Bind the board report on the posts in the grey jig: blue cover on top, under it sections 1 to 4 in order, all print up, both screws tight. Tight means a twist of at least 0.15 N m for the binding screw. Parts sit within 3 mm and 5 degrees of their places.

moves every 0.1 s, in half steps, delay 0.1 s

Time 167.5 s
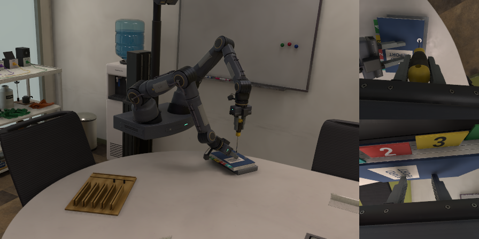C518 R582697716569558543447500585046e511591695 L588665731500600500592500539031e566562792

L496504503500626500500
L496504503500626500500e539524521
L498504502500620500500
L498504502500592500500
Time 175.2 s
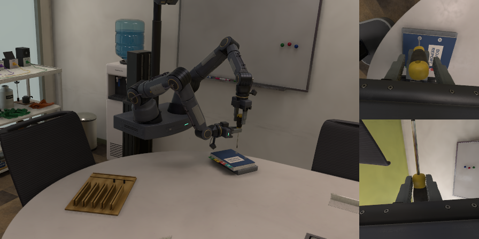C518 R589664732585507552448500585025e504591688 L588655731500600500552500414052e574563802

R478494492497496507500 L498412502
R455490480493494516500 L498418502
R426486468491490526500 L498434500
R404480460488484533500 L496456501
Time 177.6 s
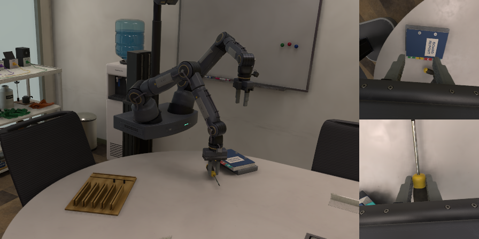C518 R552704672500600500402500481025e516585706 L588630731500600500552500414052e568558806

R498516502
R498504502 L498498502
hold
hold
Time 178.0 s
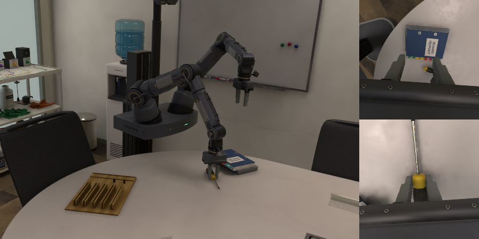C518 R552708671500600500402500480025e517588705 L588630731500600500552500414052e568558806

R498498500
hold
hold
hold
R498498502500500500521
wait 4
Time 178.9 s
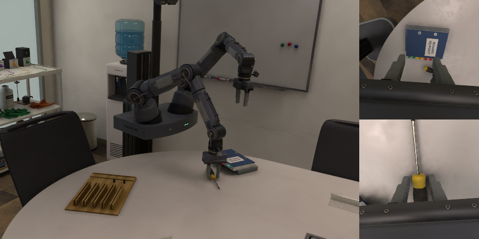C518 R552708671500600500402500480043e517587705 L588630731500600500552500414052e568558806

hold
R500500500
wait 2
R498498500
hold
R498490500
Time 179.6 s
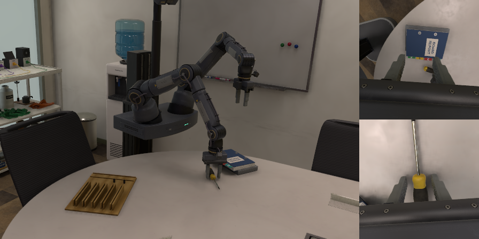C518 R552708671500600500402500480046e517588705 L588630731500600500552500414052e568558806

R498468502
R498442502
R498418502
R498414502
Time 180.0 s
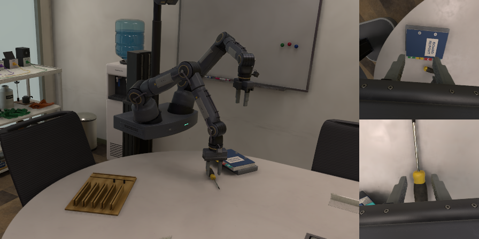C518 R552702671500600500402500480046e515583706 L588630731500600500552500414052e568558806

R498426502
R498452500
R498476500
hold
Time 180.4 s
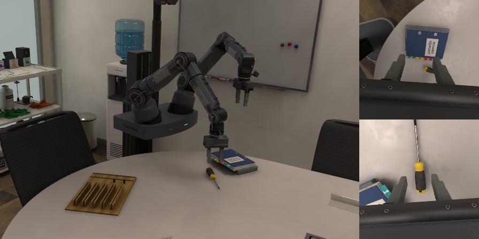C518 R552687672500600500402500480046e510574710 L588630731500600500552500414052e568558806

hold
hold
hold
hold
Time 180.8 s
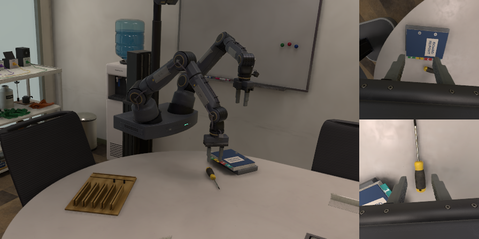C518 R552686671500600500402500480046e510573710 L588630731500600500552500414052e568558806

hold
hold
hold
hold
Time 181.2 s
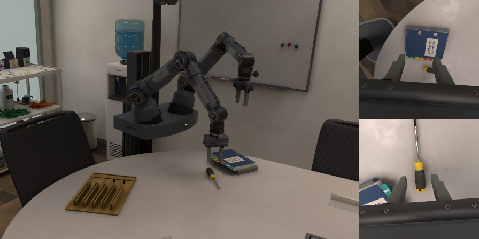C518 R552687671500600500402500480046e510573710 L588630731500600500552500414052e568558806

done
